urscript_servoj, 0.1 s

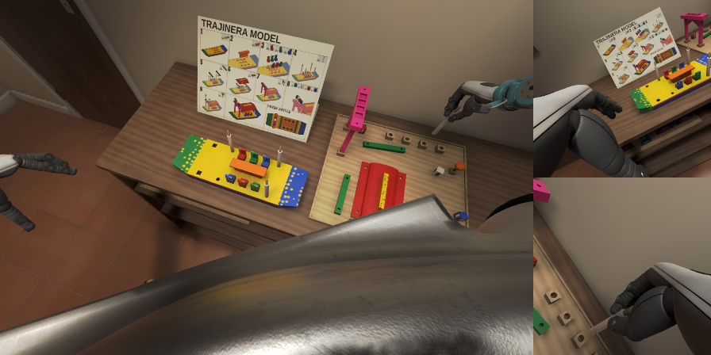R joints -12 53 26 79 58 -52 -8, 371 -650 170, 4 -2 -100, 95 -32 4, 4, tips 14 36 124, 21 54 125, 4 56 125. L joints 2 53 8 113 83 -77 -12, 375 326 263, -16 -25 -96, -84 54 0, 96, tips 15 12 123, 21 -106 124, 4 -106 125. Torso joints 464. Base. Head -17 63. Camera 87 -19 681, 43 -13 -89, -30 -96 0
servoj([-0.2043, 0.9274, 0.4620, 1.3755, 1.0084, -0.9079, -0.1316]) # right
rq_move(245) # right
set_thumb([0.014, 0.036, 0.124]) # right
set_index([0.021, 0.054, 0.125]) # right
set_middle([0.004, 0.056, 0.125]) # right
servoj([0.0269, 0.9323, 0.1452, 1.9638, 1.4456, -1.3498, -0.2018]) # left
rq_move(0) # left
set_thumb([0.015, 0.012, 0.123]) # left
set_index([0.021, -0.106, 0.124]) # left
set_middle([0.004, -0.106, 0.125]) # left
set_torso([0.464])
set_base([0.000, 0.000, 0.0000])
set_head([-0.3005, 1.0991])

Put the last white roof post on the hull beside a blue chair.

servoj([-0.3155, 0.9236, 0.5625, 1.6172, 0.9527, -1.0215, 0.0328]) # right
rq_move(255) # right
set_thumb([0.014, 0.043, 0.122]) # right
set_index([0.020, 0.051, 0.124]) # right
set_middle([0.005, 0.052, 0.123]) # right
set_head([-0.2985, 1.0964])
